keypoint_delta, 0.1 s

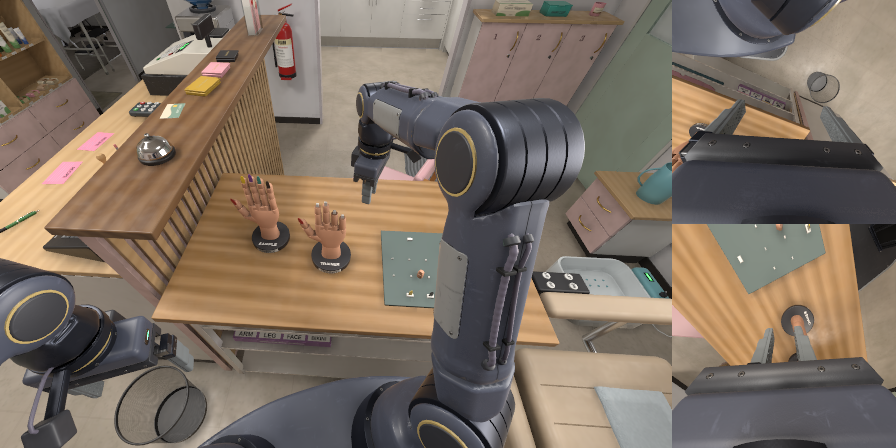R 79 475 504, 0 100 0, -40 0 -92, 29. L -274 447 103, 0 100 0, -96 0 -27, 110. Camera 738, 0 76 65, 100 0 0

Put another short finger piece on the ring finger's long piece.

R563525501511500494489500507 L500500500
